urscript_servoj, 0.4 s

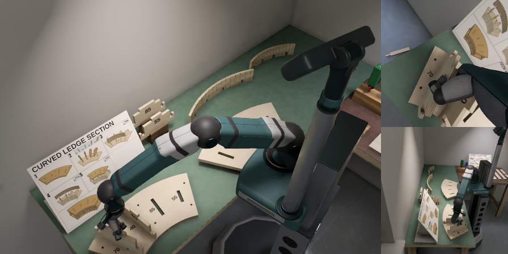R joints -57 57 66 58 55, 362 530 83, -62 -4 -79, 79 1 -62, 0, tips 43 43 80, 19 35 74, 6 36 72. Torso joints 697. Base. Camera -184 860 1322, 41 -52 -75, -79 -61 0
servoj([-0.9924, 1.0026, 1.1511, 1.0204, 0.9649])
rq_move(255)
set_thumb([0.043, 0.043, 0.080])
set_index([0.019, 0.035, 0.074])
set_middle([0.006, 0.036, 0.072])
set_torso([0.697])
set_base([0.000, 0.000, 0.0000])

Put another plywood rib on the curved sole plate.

servoj([-0.9916, 1.0104, 1.1546, 1.0090, 0.9640])
set_thumb([0.038, 0.045, 0.079])
set_index([0.020, 0.035, 0.072])
set_middle([0.005, 0.036, 0.072])
set_base([0.000, 0.000, 0.0004])
